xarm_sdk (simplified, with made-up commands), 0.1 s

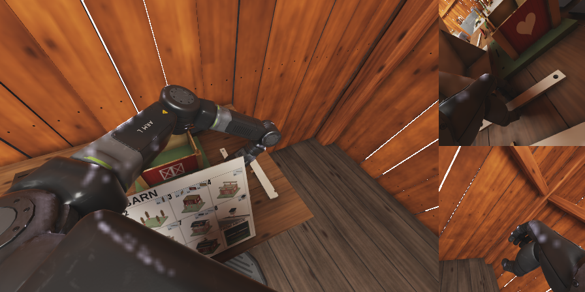R 409 -371 1290, 49 9 -86, 85 15 50, 40, tips 15 20 124, 21 74 125, 4 74 125, -12 75 122, -27 77 109. L 413 107 816, 0 0 -100, 70 -71 0, 27, tips 15 -27 125, 22 -70 126, 5 -69 125, -10 -40 66, -22 -39 60. Base. Head 22 51. Camera 67 26 1425, 57 24 -79, 38 -93 -1
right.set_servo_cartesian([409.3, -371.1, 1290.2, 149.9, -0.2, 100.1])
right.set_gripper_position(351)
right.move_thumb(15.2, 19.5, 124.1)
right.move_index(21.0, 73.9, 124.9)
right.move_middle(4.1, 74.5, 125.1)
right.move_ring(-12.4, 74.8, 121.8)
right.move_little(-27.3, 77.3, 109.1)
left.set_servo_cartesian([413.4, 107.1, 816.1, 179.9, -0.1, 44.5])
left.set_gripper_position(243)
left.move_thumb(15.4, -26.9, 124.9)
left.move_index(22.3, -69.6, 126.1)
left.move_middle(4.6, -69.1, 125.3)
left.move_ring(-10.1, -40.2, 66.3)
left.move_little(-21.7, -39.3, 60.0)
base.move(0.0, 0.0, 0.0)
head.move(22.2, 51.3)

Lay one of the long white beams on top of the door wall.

right.set_servo_cartesian([409.3, -371.0, 1290.2, 149.9, -0.1, 100.1])
right.set_gripper_position(352)
right.move_thumb(15.2, 19.6, 124.1)
right.move_index(20.9, 73.3, 125.1)
right.move_middle(4.1, 74.6, 125.2)
right.move_ring(-12.4, 74.5, 121.7)
right.move_little(-27.3, 77.2, 109.1)
left.set_servo_cartesian([413.3, 107.0, 816.1, 179.9, -0.1, 44.5])
left.set_gripper_position(34)
left.move_thumb(16.9, -39.8, 123.3)
left.move_index(21.8, -60.8, 123.8)
left.move_middle(3.7, -61.0, 122.1)
left.move_ring(-10.1, -40.3, 66.7)
left.move_little(-21.5, -39.3, 60.1)
base.move(-0.1, 0.1, 0.0)
head.move(22.2, 51.2)
